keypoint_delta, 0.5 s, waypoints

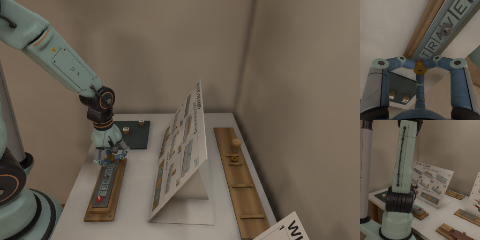R -235 570 565, 0 100 0, -100 0 -3, 20, tips 0 -18 131, 16 7 132, -15 10 132. Base. Camera 618, 1 58 82, 100 -1 0

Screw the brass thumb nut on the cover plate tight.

R500499500473500478527500523t500506497i489497494m509493494 B500500500
